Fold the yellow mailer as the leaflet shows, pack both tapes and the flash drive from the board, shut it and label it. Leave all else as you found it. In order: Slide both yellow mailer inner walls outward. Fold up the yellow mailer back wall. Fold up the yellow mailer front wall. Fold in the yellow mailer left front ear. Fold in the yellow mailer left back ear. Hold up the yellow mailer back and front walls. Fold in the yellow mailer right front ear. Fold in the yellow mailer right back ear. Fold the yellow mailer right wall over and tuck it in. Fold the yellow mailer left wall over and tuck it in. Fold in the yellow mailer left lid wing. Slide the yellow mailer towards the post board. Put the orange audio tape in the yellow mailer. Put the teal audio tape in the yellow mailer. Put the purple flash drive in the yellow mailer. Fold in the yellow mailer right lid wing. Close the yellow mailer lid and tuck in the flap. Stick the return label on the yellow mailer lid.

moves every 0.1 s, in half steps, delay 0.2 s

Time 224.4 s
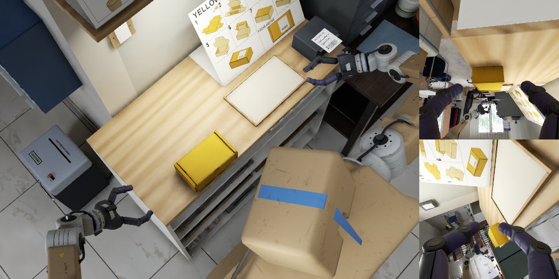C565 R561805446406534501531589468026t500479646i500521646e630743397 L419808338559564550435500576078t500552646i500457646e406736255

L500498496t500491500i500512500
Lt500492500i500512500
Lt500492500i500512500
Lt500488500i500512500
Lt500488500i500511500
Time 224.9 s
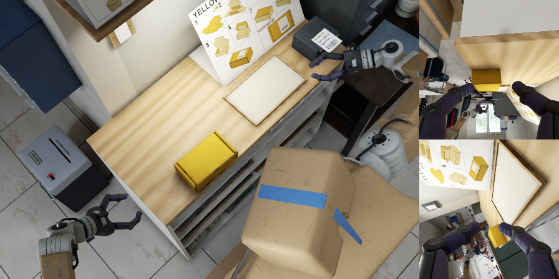C565 R563806447406533501531589468026t500479646i500521646e628744398 L418808337558564550435500576048t500539646i500474647e406736254

Lt500488500i500505500
Lt500487500i500504500
Lt500487500 B500494500
Lt500496499i500508498 B499482500
R502498500 Lt500498500i500501500 B498467500
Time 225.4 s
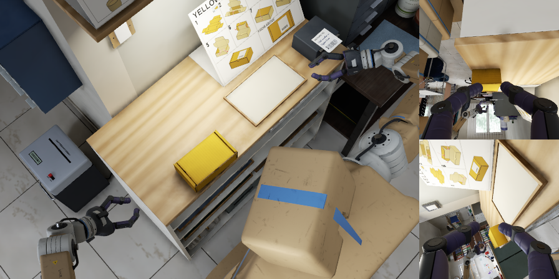C565 R563805447406533501531589468026t500479646i500521646e629744399 L418808337558564550435500576019t500520646i500484647e406736255

Lt500498500 B498455500
B498446500
B497442500
B497444499
B497448499
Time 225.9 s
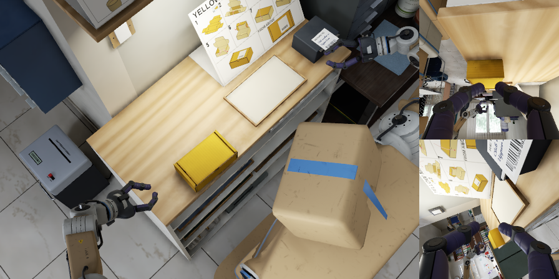C565 R581806463406533501531589467026t500479646i500521646e647744414 L436808353558564550435500576014t500516646i500486647e424736270

B498456500
B499470500
B499486500
hold
hold
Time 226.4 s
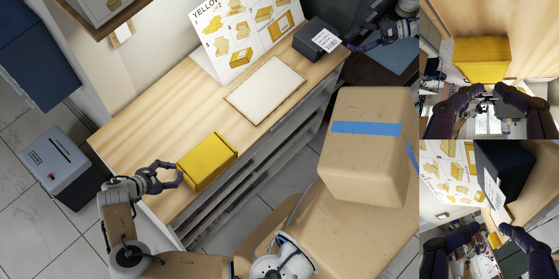C565 R595806475405533501530589467026t500479646i500521646e661744425 L450808365558564550435500576014t500516646i500485647e438736282

hold
hold
hold
hold
hold
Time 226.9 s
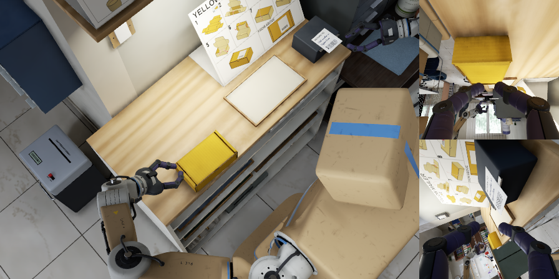C565 R595806475406533501531589467026t500479646i500521646e661744426 L450808365558564550435500576014t500516646i500485647e438736282

hold
hold
hold
R498518500504502502500
R492536501506502506500
R484544503509502507500
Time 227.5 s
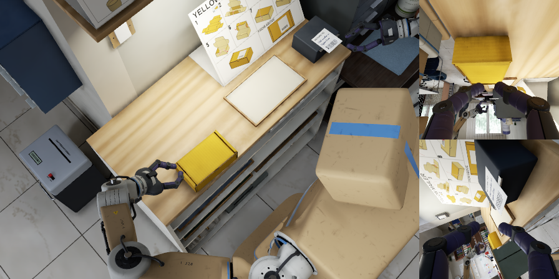C565 R595806475406533502530590468026t500479646i500521646e660746426 L450808364558564550435500576014t500516646i500485647e438736282

R481538509509502509500
R475528518509502509500
R474520524507504508500
R481508517
R492500507502502502500
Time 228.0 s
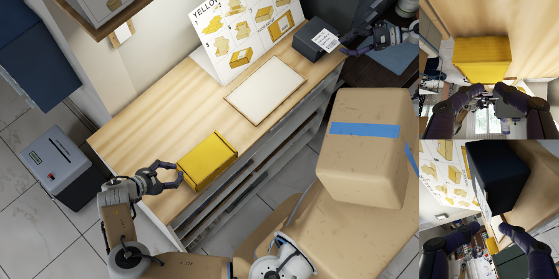C565 R590815478404526505524593474026t500479646i500521646e649766427 L450808364558564550435500576014t500516646i500485647e438736282

hold
hold
hold
Rt500505500i500495500
hold
hold
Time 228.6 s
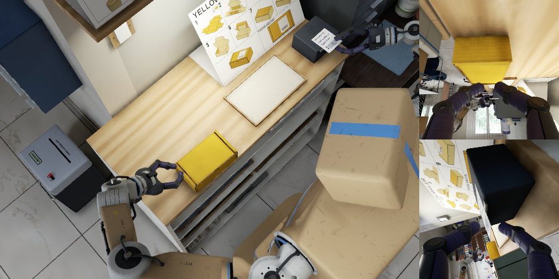C565 R589816480403525507523594474025t500479646i500521646e648768427 L450808364558564550435500576014t500516646i500485647e438736282

Rt500505500i500495500
Rt500505500i500495500
Ri500495500
Rt500505500i500495500
Rt500505500i500495500
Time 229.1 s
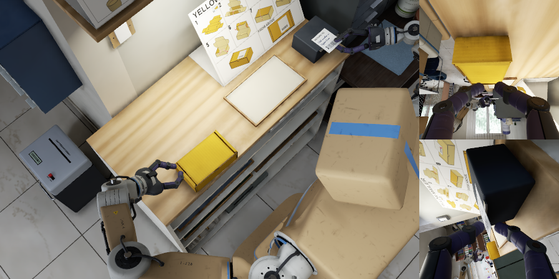C565 R589816480403525507523594474010t500487646i500514647e648768427 L450808364558564550435500576014t500516646i500485647e438736282

Ri500495500
Rt500505500i500495500
Rt500502500i500497500
Rt500504498i500494497
R500494496t500507496i500488494
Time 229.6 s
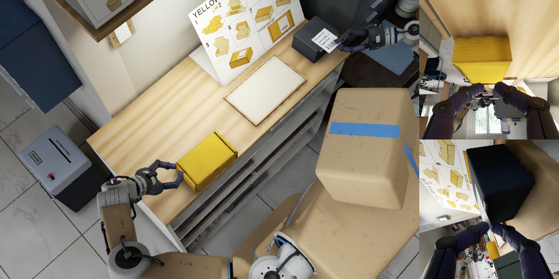C565 R589816480403525507523594474000t500493646i500508647e648768427 L450808364558564550435500576014t500516646i500485647e438736282

R498484496t500510494i500484491
R500470498i500486493
R502442496t500510495i500486493e529426514
R507422491t500510496e545400507
R509440489
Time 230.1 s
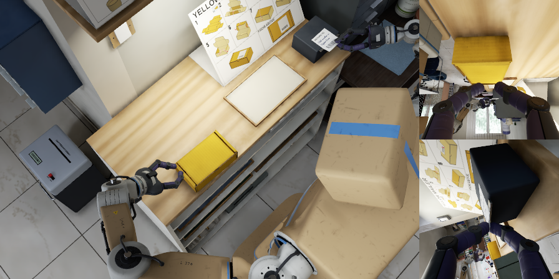C565 R588813480403525506523594474000t500494645i500506645e651760429 L450808364558564550435500576014t500516646i500485647e438736282

hold
hold
hold
R470492474
R440488446
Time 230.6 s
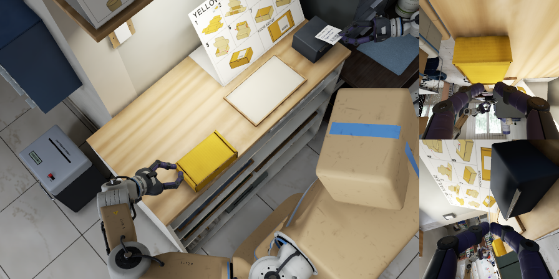C565 R589804479403525507523594474000t500494645i500506646e656750429 L450808364558564550435500576014t500516646i500485647e438736282

R420486424498500500500
R413488416496500494500
R403488411493500492500
R401492407493500490500
R403494409491500493500
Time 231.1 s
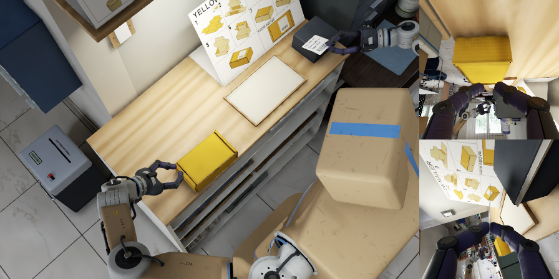C565 R572802465404526507523593472000t500494645i500506646e663741424 L450808364558564550435500576014t500516646i500485647e438736282

R403494411491500493500
R403496411491500493500
R403496411491500493500
R403496409491500493500
R403496411491502493500
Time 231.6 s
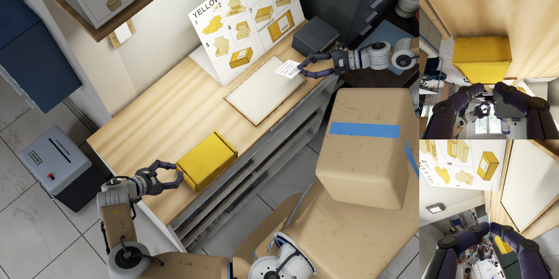C565 R547802442406533505529589465000t500494645i500506646e655744430 L450808364558564550435500576014t500516646i500485647e438736282

R405498411491502493500
R403496411491502493500
R403496411491502493500
R403496411491502493500
R403496411493502492500e355524513
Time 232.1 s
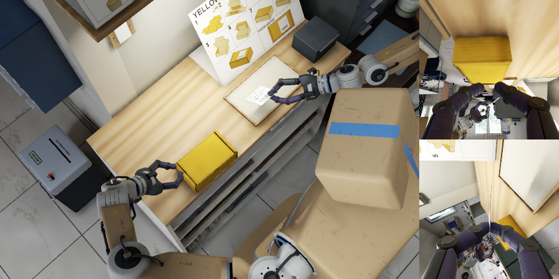C565 R521802419408539503534584458000t500494645i500506646e631754440 L450808364558564550435500576014t500516646i500485647e438736282

R405496413493502492500
R403496411493502492500
R403496411491502493500
R411508412494502494500e365506460
R427530415498502496500e388524446
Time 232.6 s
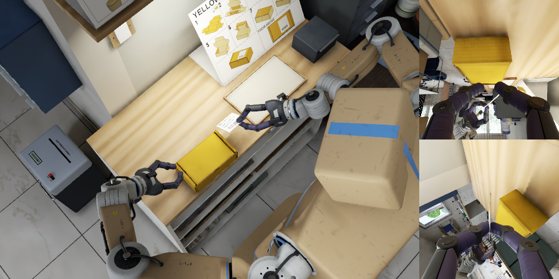C565 R496802397411545502539579452000t500494645i500506646e594759438 L450808364558564550435500576014t500516646i500485647e438736282

R453544431e426536449
R481540461e466530469
R501532486e491520485
R510522495e502512494
R508514497t500506497i500493497
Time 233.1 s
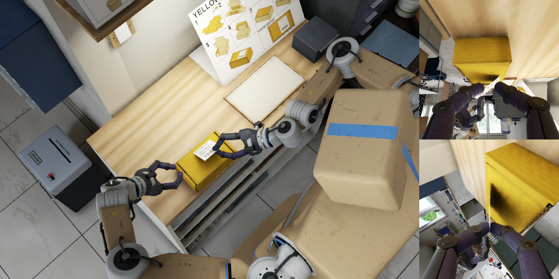C565 R482810380412547502540577450000t500494645i500506646e577765428 L450808364558564550435500576014t500516646i500485647e438736282

Rt500501500i500499500
Rt500498500i500502500
Rt500496500i500504500
Rt500493500i500506500
Rt500493500i500508500
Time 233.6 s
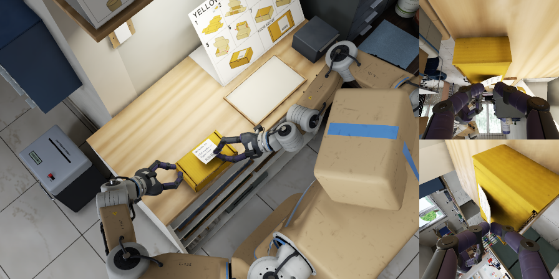C565 R482813380412547502540577450000t500493646i500507646e577766428 L450808364558564550435500576014t500516646i500485647e438736282

Ri500507500
Ri500506500
R502496500t500491500i500513500 L513498513502500502500
R498490504i500513500 L535500541504498504500
R497484508t500488500i500517500 L555500566507496508500
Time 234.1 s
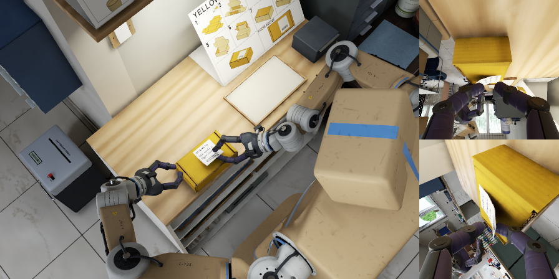C565 R482813380412547502540577450014t500485646i500516646e577766428 L450808364558564550435500576014t500516646i500485647e438736282

R497482510t500490501i500517500 L564500577509494507500
R497484508t500492500 L562508574509494507500
Rt500496500i500509500 L559526564509494507500
Ri500503500 L550536548509496507500
Ri500500501 L530540524
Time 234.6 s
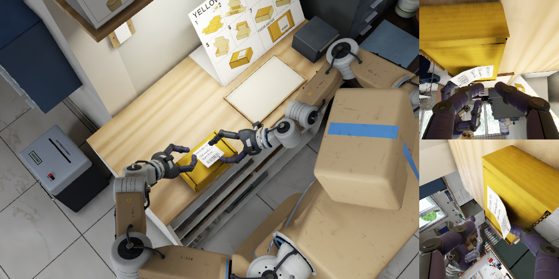C565 R481810382412547502540577450051t500470646i500538646e577764429 L463810381553564556433492573014t500516646i500485647e440741291

Ri500497500 L508532505
Ri500495500 L502524498
R504498498i500494500 L502518498
R504500498i500494500
R506500496i500495500 L498514498i500497502
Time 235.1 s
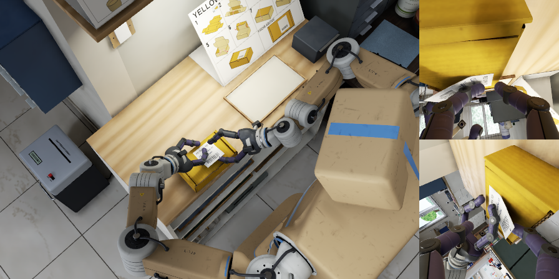C565 R481809382412547502540577450050t500470646i500536646e577764429 L468817386551562559432488572012t500516646i500487645e441746294

R506498496i500496500 L498514498i500497503
R506498496i500497500 Li500496503
hold
Li500496503
hold
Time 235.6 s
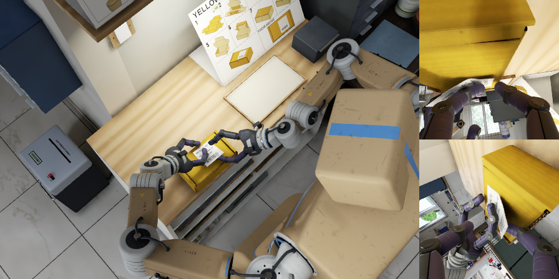C565 R482810381412547502540577450044t500470646i500530647e577765428 L468817386552562559432488572012t500516646i500486645e441746294

Li500496504
R504496498 Li500495504
hold
R506498496
R508498495
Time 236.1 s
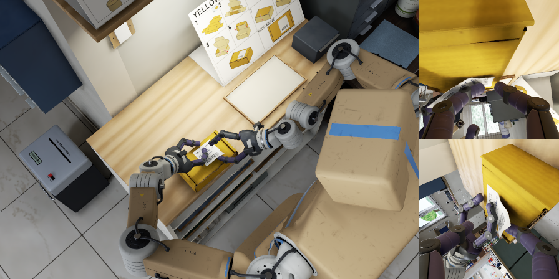C565 R482810381412547502540577450043t500470646i500530647e577765428 L468817386552562559432488572012t500516646i500486646e441746294

Ri500501499 Li500494504
R506496496
hold
hold
Li500493503
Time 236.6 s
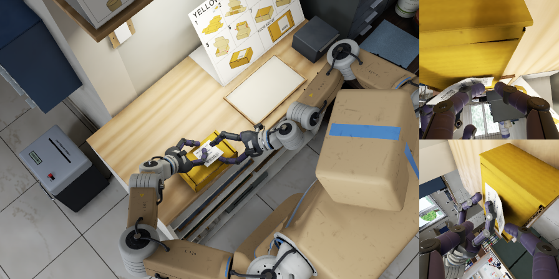C565 R483810380412547502540577450044t500470646i500530646e577765428 L468817386552562559432488572012t500516646i500486646e441746294

Ri500500501
R502498502 Li500492503
R504498504
R504498504i500499500
hold
hold
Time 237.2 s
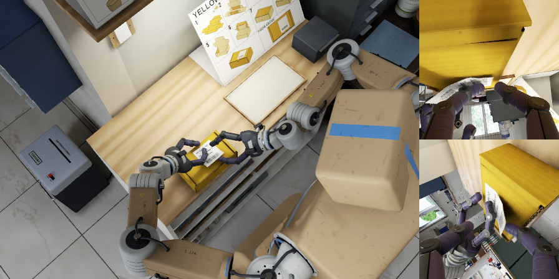C565 R483810380412547502540577450044t500470646i500531647e578765429 L467817386552562559432488572013t500516646i500486646e441746294

R506496498
R508494495 Li500492504
R511496491
R515498487
R519498483
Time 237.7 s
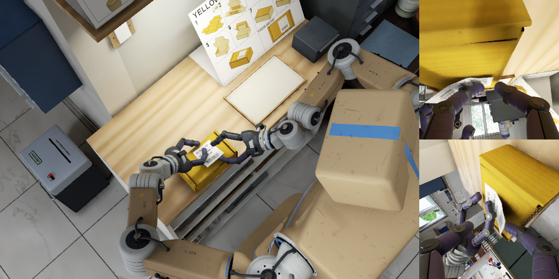C565 R484809380412547502540577450044t500470646i500530647e578765429 L467817386552562559432488572013t500516646i500486646e441746294

R521498482 Li500491504
R515498489
hold
hold
hold
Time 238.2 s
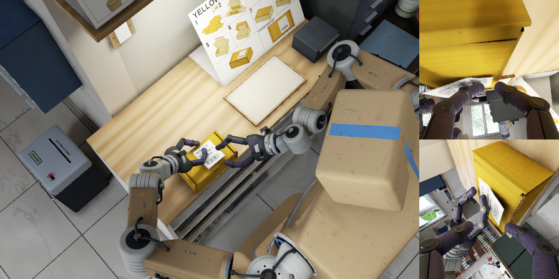C565 R487809376412547502540577450044t500470646i500530647e578766428 L467817386552562559432488572013t500516646i500486646e441746294

R501492508483498493500t500512500i500488500 L504506498
R501488516467496484500e528482526 L502498496i500490503
R502494524458496479500t500512500i500488500 L502488496
R498504522458498477500t500503499i500495498 L502482494
R493510519458498475500t500510497i500485495 L498482494i500496501
